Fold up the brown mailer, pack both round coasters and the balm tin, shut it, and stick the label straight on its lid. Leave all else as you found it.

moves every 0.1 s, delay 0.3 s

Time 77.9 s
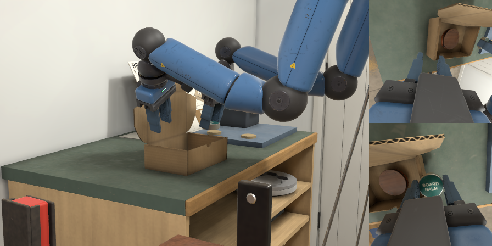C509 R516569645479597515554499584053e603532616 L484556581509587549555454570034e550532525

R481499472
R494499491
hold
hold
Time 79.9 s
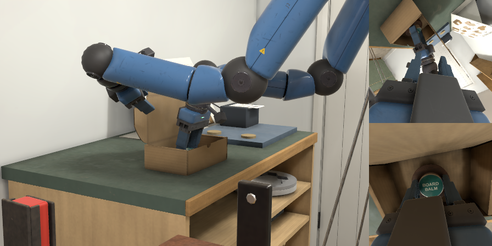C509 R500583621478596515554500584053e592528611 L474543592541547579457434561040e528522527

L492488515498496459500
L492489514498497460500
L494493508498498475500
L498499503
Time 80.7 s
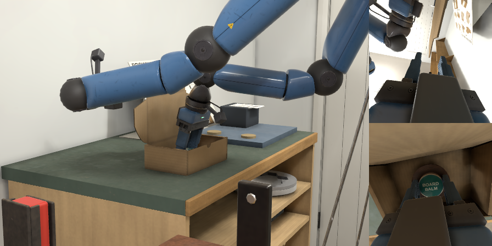C509 R500583621478596515554500584053e592528611 L469534602553500585415501553040e511508533

R501505500499499499515
hold
hold
R501505501500500500500
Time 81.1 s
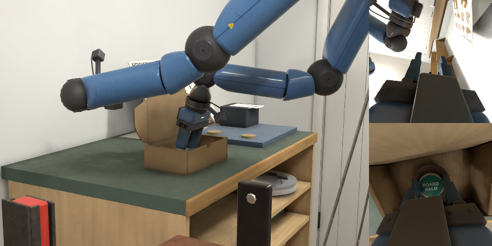C509 R500583621478596515554500584053e592528611 L469534602553500585415501553040e511508533

hold
hold
R500502500
R500498500
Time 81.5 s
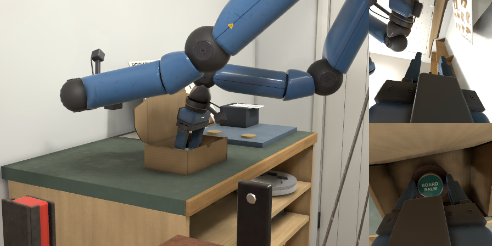C509 R500584621478597514553500585068e592528611 L469534602553500585415501553040e511508533

R500483500
R500459500
R507453505499494501492
R519467514497482503500
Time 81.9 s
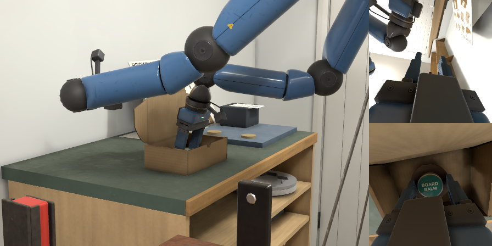C509 R500583621478597514553500585068e592528611 L469535602553500585415501553040e511508533

R527480522495473504500 L501499500
R529483526496471505492
R526485529498472506492
R523487531499473507492
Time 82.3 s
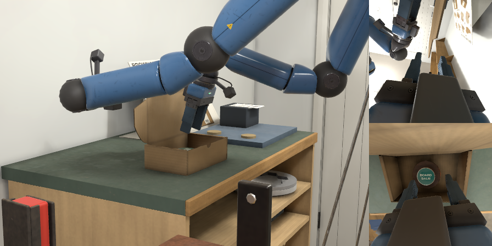C509 R505566625473596506537504593060e596530612 L469535602553500585415501553040e511508533

R520489533499474508492
R518491535500474508492
R515491536501475509492
R513491537501475511500
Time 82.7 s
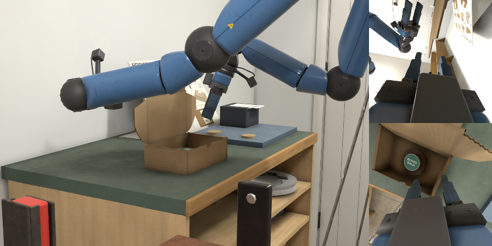C509 R516560638464593489494509599044e606533617 L469534602553500585415501553040e511508533

R504493537501473512500
R491495534499471512500
R480497527496471510500
R475500518493473508500
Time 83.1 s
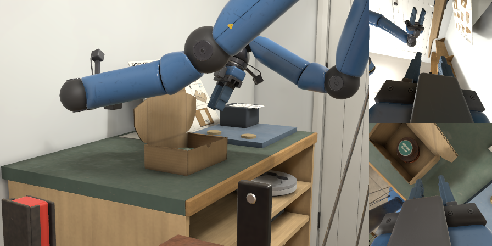C509 R522556654457586474455505589036e608532624 L469534602553500585415501553040e511508533

R475500513492476507500
R484499507494484505500
R495499502498494502500
hold
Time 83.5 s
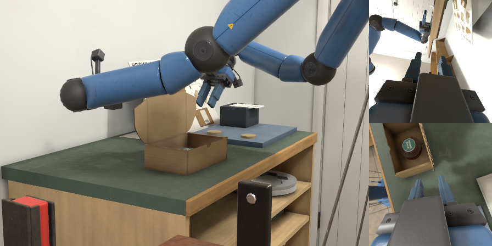C509 R513555665461577449421501562036e596524639 L469534602553500585415501553040e511508533

hold
hold
R499500500500500500500
R497501497 L502500504
